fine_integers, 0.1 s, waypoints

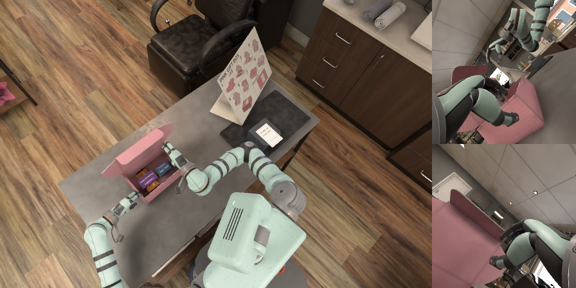R 535 -62 230, 79 1 -62, 61 -13 78, 38, tips 12 14 105, 17 64 105, 2 66 105. L 516 136 85, 11 -67 -74, -14 73 -67, 36, tips 13 -13 105, 18 -65 105, 4 -59 104. Base. Camera 77 171 1252, 30 -35 -89, -70 -71 4
53482,-6218,22979,18015,15906,8828,3790,1244,1442,10458,1750,6408,10541,197,6574,10487,51587,13629,8526,-2595,28648,-11131,3641,1258,-1307,10459,1806,-6538,10494,373,-5878,10437,0,0,0

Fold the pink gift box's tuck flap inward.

54205,-8335,23979,19017,15888,8657,3758,1271,1408,10486,1731,6353,10548,267,6476,10544,51587,13629,11526,-3946,28788,-11069,3639,1252,-1463,10409,1803,-6347,10495,365,-6281,10496,10,40,-1
